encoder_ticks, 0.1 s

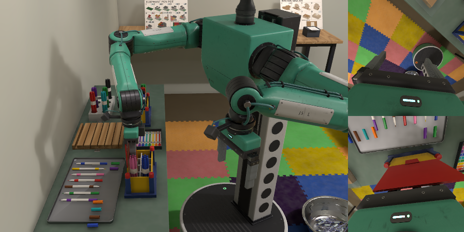R joints 90 4 -103 83 -88 76 -78, 566 95 148, 0 1 -100, -39 -92 -1, 25. L joints 124 89 -111 113 96 -102 25, 436 516 320, 0 0 -100, 0 -100 0, 110. Torso joints 655. Base. Camera 879 1067 850, -39 -79 -48, -90 44 0
3077,2094,873,2991,1045,2917,1158,25,3458,3058,790,3338,3141,889,2334,110,655,0,0,2048

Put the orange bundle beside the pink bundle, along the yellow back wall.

3076,2094,873,2991,1045,2917,1152,40,3458,3058,790,3338,3141,888,2334,110,655,0,0,2048
